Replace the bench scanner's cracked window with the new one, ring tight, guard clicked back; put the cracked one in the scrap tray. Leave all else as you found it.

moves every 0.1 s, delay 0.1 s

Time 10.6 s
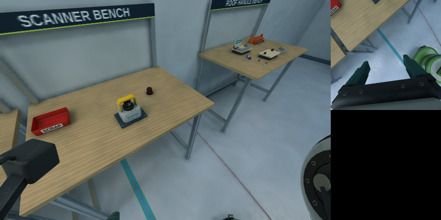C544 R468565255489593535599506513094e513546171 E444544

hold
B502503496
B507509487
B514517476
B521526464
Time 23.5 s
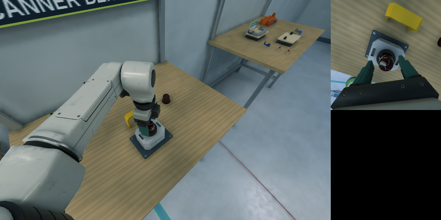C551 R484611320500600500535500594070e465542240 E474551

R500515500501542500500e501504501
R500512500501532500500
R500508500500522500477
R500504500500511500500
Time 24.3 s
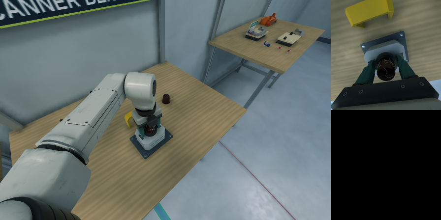C551 R484618320500600500582500557059e465544241 E474551

hold
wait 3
R500499500500477500500
R500499500500455500500e501506500
R500499500500445500500
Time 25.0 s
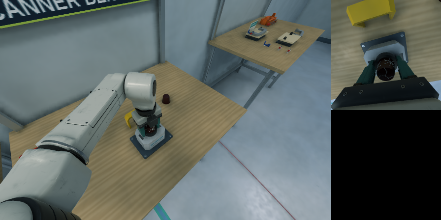C551 R484618320500600500575500566058e465545240 E474551

R500499500500445500500e501507498
R500499500500445500500
R500498500500445500500e501506498
R500498500500445500500
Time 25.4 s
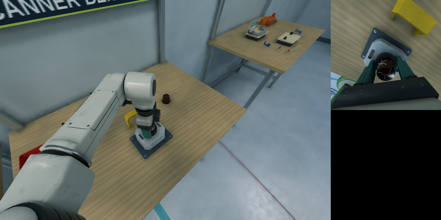C551 R484617320500600500504500600058e466548240 E474551

R500498500500445500500
R500498500500444500500e502509499
R500498500500444500500
R500498500500445500500
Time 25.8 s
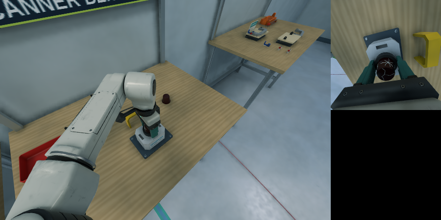C551 R484617320500600500431500572058e467552239 E474551

R500498501500445500500e503510499
R500498501500445500500
R500498501500445501500
R500498501500445501500e504512500
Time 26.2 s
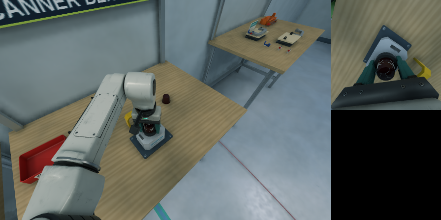C551 R484617319501600500400501500058e468557239 E474551

R499498501500445501500
R499498501500445501500e504511500
R499498501500445501500
R499497501500445501500e505512500
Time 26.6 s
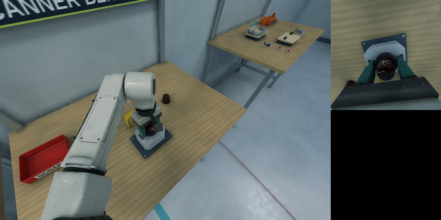C551 R484617320501600500431500428058e470563238 E474551

R499497500500445501500
R499497500500445501500e506512501
R499497500500445501500e501502501
R499497500500445500500e500500501
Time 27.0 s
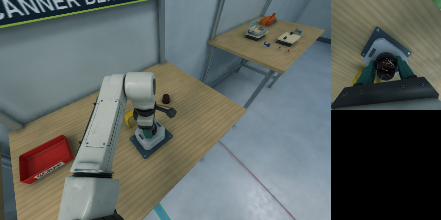C551 R484617320500600500505500400058e473569238 E474551

R499497500500445500500
R499497500500444500500e507513502
R499497500500448500500
R499497500500467500500
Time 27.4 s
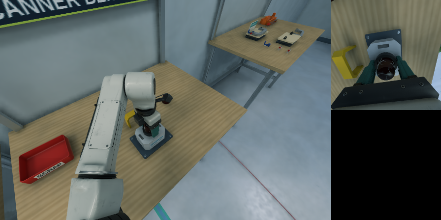C551 R484617320500600500576500434058e475572238 E474551

hold
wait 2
R499497499500500500515
R499497499500500500509
hold
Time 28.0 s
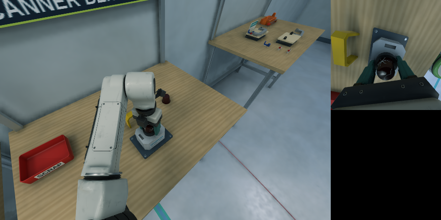C551 R484617320500600500591500459058e476575239 E474551

hold
hold
hold
R501500500500513500500
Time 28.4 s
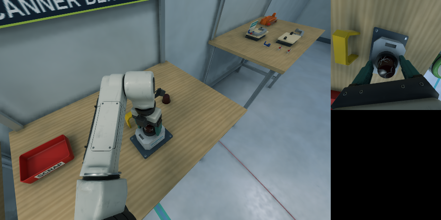C551 R484616320500600500591500459071e476575239 E474551

R501500500500534500500e493488500
R500500500500548500500
R500500500500553500500e491482499
R501500500500554500500
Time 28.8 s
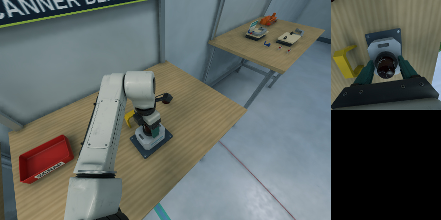C551 R484616320500600500560500420067e474571238 E474551

R500500500500555500500
R500500500500555500500e493484500
R500500500500554500500
R500499500500554500500
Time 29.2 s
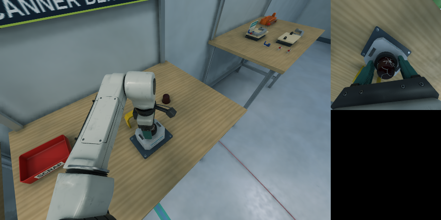C551 R484617320500600500484500401067e471564238 E474551

R500499500500554500500e495485501
R501500500499554500500
R500500500500554500500
R500500500500555500500e496488500
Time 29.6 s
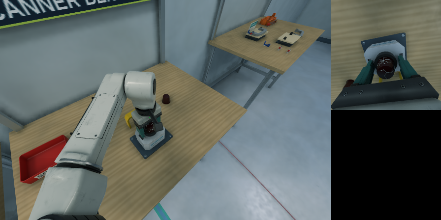C551 R484617320500600500418500442067e468558239 E474551

R500499499500555500500
R501500500500554500500
R500500500500554500500e497488502
R500500500500554500500
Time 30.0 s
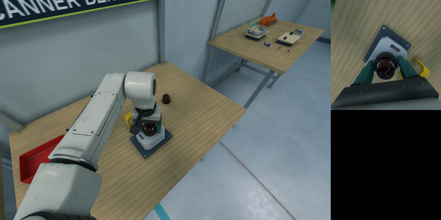C551 R484617320500600500402500518067e467554239 E474551

R500499500500554500500
R500500500500554500500e498491502
R500499500500555500500
R500500499500555500500e498489502
